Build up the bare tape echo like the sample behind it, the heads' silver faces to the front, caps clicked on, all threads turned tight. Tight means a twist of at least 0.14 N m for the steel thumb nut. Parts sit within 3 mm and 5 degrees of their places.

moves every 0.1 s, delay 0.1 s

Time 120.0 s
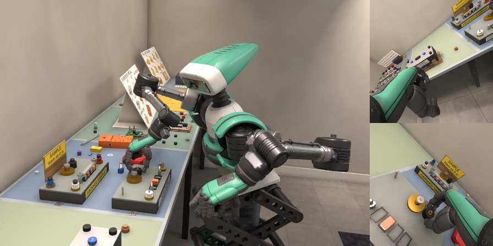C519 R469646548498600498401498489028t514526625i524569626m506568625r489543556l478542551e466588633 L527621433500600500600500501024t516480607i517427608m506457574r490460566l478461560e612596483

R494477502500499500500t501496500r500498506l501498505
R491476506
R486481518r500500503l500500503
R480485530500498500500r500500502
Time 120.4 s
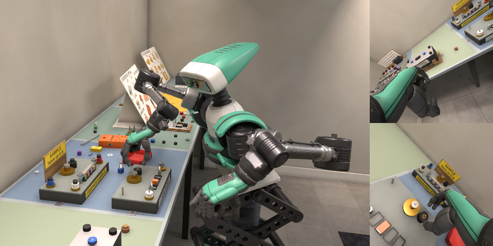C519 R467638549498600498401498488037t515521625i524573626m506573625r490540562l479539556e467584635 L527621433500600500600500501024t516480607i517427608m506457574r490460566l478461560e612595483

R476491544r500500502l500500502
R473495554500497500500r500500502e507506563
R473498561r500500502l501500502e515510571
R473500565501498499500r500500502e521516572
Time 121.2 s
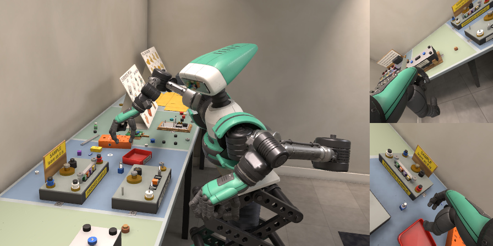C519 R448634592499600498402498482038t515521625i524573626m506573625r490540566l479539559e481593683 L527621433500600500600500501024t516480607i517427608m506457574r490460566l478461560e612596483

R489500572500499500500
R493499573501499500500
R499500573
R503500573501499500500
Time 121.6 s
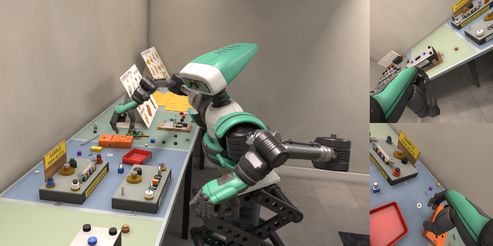C519 R444634620499600498402498480038t515521625i524573626m506573625r490540566l479539559e504602703 L527621433500600500600500501024t516480607i517427608m506457574r490460566l478461560e612596483

R509501572
R513500572500499500500e567525512
R519499570e564527503
R521500565501499499500e556526498
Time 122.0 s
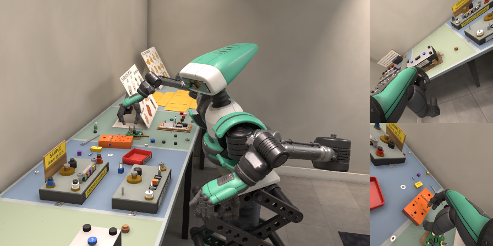C519 R448634649498600498402498479038t515521625i524573626m506573625r490540566l479539559e532612711 L527621433500600500600500501024t516480607i517427608m506457574r490460566l478461560e612596483

R515500542501499499500
R506500517
hold
hold
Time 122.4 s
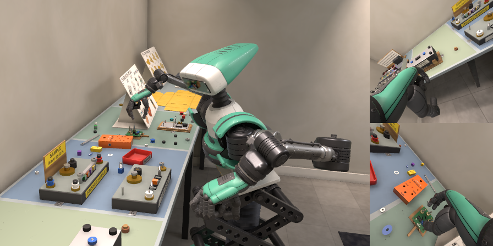C519 R454634666499600498403498478038t515521625i524573626m506573625r490540566l479539559e547619710 L527621433500600500600500501024t516480607i517427608m506457574r490460566l478461560e612596483

hold
R512500526500499500500
R524500551e539517490
R533499566500499500500e544524485
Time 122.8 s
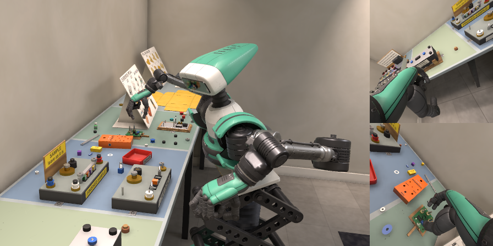C519 R455634669499600498403499477038t515521625i524573626m506573625r490540566l479539559e549619710 L527622433500600500600500501024t516480607i517427608m506457574r490460566l478461560e612596483

R535499565500498500500
R536499564
R537502564501498499500e526513486
R536500563501497499500e516510490
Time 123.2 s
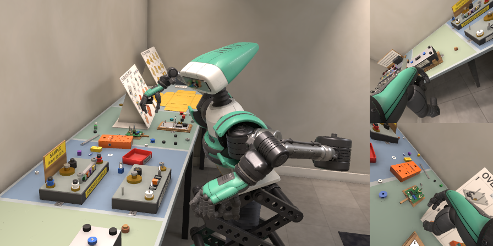C519 R469634695499600498403498475038t515521625i524573626m506573625r490540566l479539559e565627703 L527621433500600500600500501024t516480607i517427608m506457574r490460566l478461560e612595483

R535500563501497499500e509505494
R535500564500497499500e504500498
R534499565500497500500e500494502
R533499566501497500500e496491505
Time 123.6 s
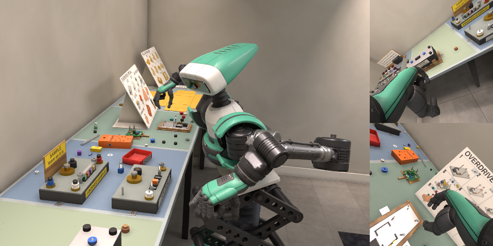C519 R484634719499600499404499471038t515521625i524573626m506573625r490540566l479539559e570630700 L527621433500600500600500501024t516480607i517427608m506457574r490460566l478461560e612596483

R530499566501497499500e490486509
R528500565501497499500e484483513
R526503564501497499500e478482514
R523508557501497499500e480477512
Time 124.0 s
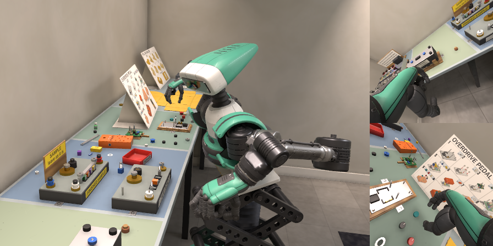C519 R497634745499600498405499467038t515521625i524573626m506573625r490540566l479539559e567625703 L527621433500600500600500501024t516480607i517427608m506457574r490460566l478461560e612595483

R519512548502497499500e483475511
R514520535e488484507
R509523523
R505525512501499499500
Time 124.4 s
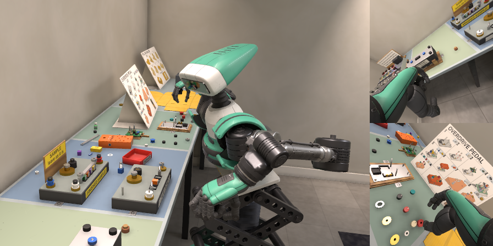C519 R505639765499600499407499464038t515521625i524573626m506573625r490540566l479539559e560618707 L527621433500600500600500501024t516480607i517427608m506457574r490460566l478461560e612596483

R503522505
R500515501
R500509500
hold
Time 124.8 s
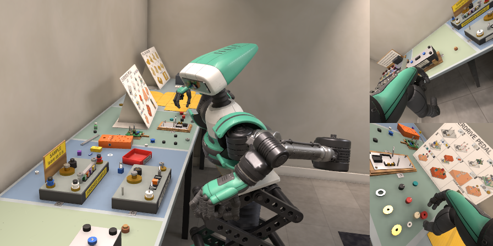C519 R507648768500600500407500463038t515521625i524573626m506573625r490540566l479539559e560619707 L527621433500600500600500501024t516480607i517427608m506457574r490460566l478461560e612596483

R500501500
hold
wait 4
R498505500
R496511500
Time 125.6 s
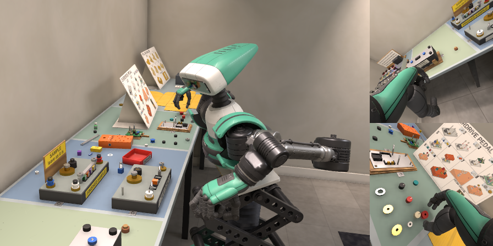C519 R507649768500600500407500463038t515521625i524573626m506573625r490540566l479539559e560620707 L527621433500600500600500501024t516480607i517427608m506457574r490460566l478461560e612596483

R496517501
R497518501
R499517501
R500513500
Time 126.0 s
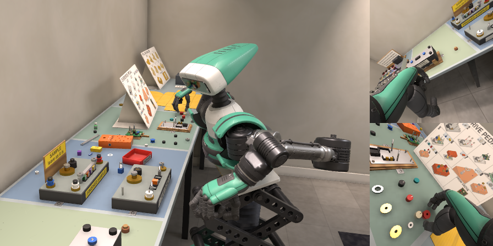C519 R506655768500600500407500463038t515521625i524573626m506573625r490540566l479539559e559622707 L527621433500600500600500501024t516480607i517427608m506457574r490460566l478461560e612596483

hold
R500502500
hold
R500501500
hold
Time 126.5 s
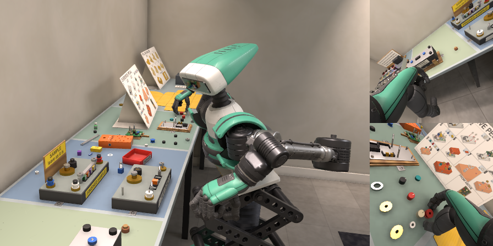C519 R505658768500600500407500463038t515520625i524573626m506573625r490540566l479539559e559623706 L527621433500600500600500501024t516480607i517427608m506457574r490460566l478461560e612596483

hold
Rt500506500i500494500m500495500
hold
Rt500506500
Rt500506500i500493500m500495500
Rt500506500i500494500
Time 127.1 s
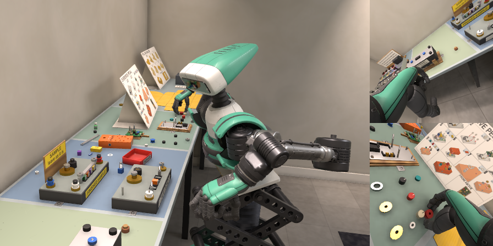C519 R505658768500600500407500463029t515525625i524568626m506569625r490540566l479539559e559623706 L527622433500600500600500501024t516480607i517427608m506457574r490460566l478461560e612596483

Rt500506499i500494499m500495500
Rt500506499i499493499m500495500
Rt500507499m500495500
Rt500502500i499500500m500495500
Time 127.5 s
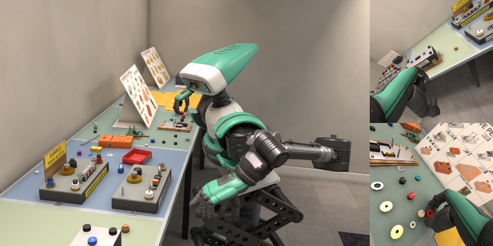C519 R506658768500600500407500463018t515529625i524561625m506563625r490540566l479539559e560623706 L527621433500600500600500501024t516480607i517427608m506457574r490460566l478461560e612596483

Rt500500499i500502500m500495500
Rm500495500
Rt500505499i500498500m500499499
Rt500511498i499495499m500499499r500500498l500501499
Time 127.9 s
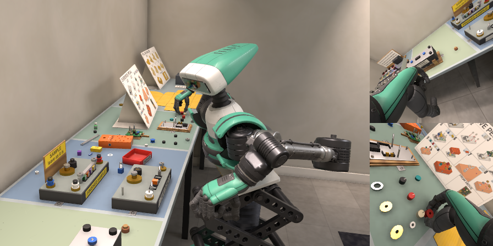C519 R505658768500600500407500463015t515529624i524561625m506558625r490540566l479539559e559623706 L527621433500600500600500501024t516480607i517427608m506457574r490460566l478461560e612596483

Rt501516496i499493498m500497497r500500497l500500497
R501496500i499492497m500494497l501500497
R501486500500499500500i499491497r500500497l501500497
R500475496500496500500r500500497l501501497
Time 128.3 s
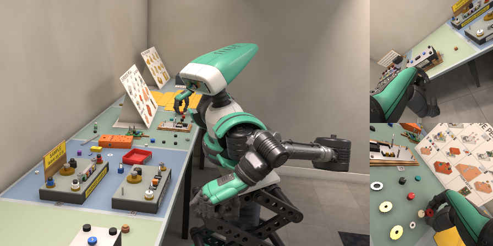C519 R505658768500600500407500463011t515533624i524561625m506558625r490540563l479539557e560623706 L527621433500600500600500501024t516480607i517427608m506457574r490460566l478461560e612596483

R499467492500494500500
R498464483500491500500t502510497i499493498m500495498r500500497l500500498
R498462473500488500500t502508498i499494498m500496498l500500498e510486499
R497465461500484500500t502510497m500495498r500501497l500500498e520481495
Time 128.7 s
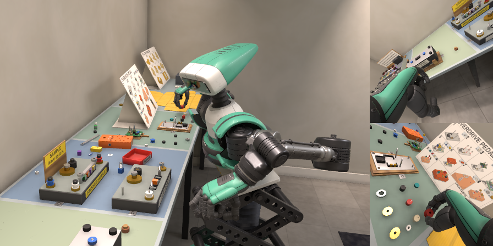C519 R505646765500600500410500456011t515533624i524560625m506558625r490540560l479540554e559619707 L527621433500600500600500501024t516480607i517427608m506457574r490460566l478461560e612596483

R496470449499481500500t502511497i498493498l500501498e526478492
R496478439499478500500t502513496i498492497m499494497r500501498e526487490
R495484433499476500500r500501498l500501499
R494491429499474500500l500501499
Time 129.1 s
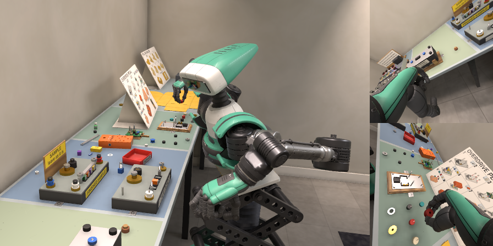C519 R503634746500600501424501435011t515533624i524560625m506558625r490541557l479540552e569612704 L527621433500600500600500501024t516480607i517427608m506457574r490460566l478461560e612596483

R494495427498473500500r500501499
R494498426498472500500
R493499426498471500500
R492500426498470500500
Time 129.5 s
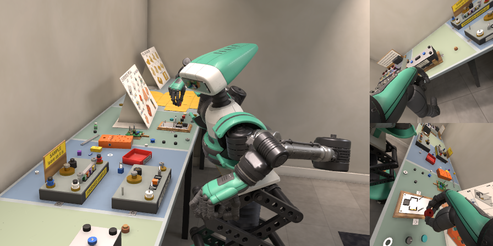C519 R501631718500600501452501412011t515533624i524560625m506558624r490542556l478541551e574615701 L527621433500600500600500501024t516480607i517427608m506457574r490460566l478461560e612596483

R492500426498470500500
R492500426498470500500e482504509
R491500425499470500500e472502513
R491499425499470501500
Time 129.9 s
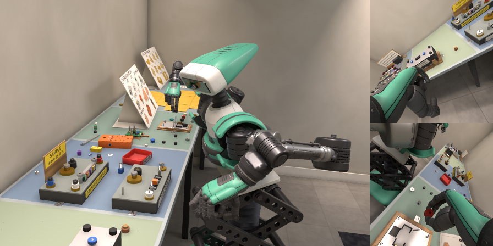C519 R497631688501600501491501400011t515533624i524560625m506558624r490542556l478541551e570616703 L527621433500600500600500501024t516480607i517427608m506457574r490460566l478461560e612596483

R491500425498470501500
R491500426498471500500
R491500425498472500500
R492499425499472500500e419486506
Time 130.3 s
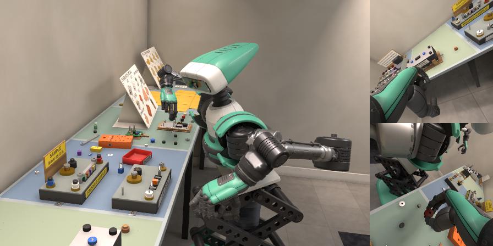C519 R494631659500600501532501405011t515533624i524560625m506558624r490542556l478541551e553613709 L527621433500600500600500501024t516480607i517427608m506457574r490460566l478461560e612595483

R494499425499473500500
R495500425499474500500m500495498r499501500
R496499424498474500500
R498499424498475501500e407484455
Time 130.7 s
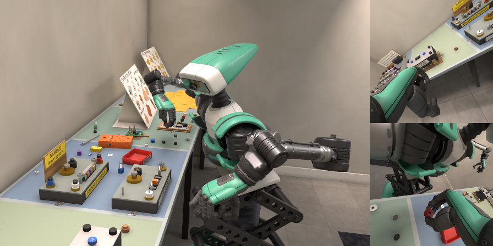C519 R491631630501600501564501423011t515533624i524560625m506558624r490542556l478541551e519607709 L527621433500600500600500501024t516480607i517427608m506457574r490460566l478461560e612596483

R499499424498476501500e414484441
R500500424498476501500e424484430
R501500424498477500500e434489420
R502500425499478500500e448489418
